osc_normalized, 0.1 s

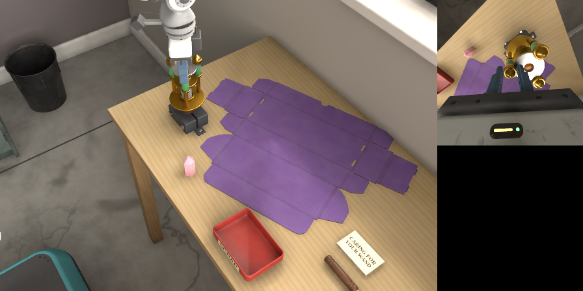R 680 -31 202, 1 0 -100, 54 84 1, 26. Camera 292 -730 926, 36 51 -78, 82 -58 -1

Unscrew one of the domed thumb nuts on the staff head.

[0.000, 0.005, 0.001, -0.001, 0.001, -0.332, 0.30]
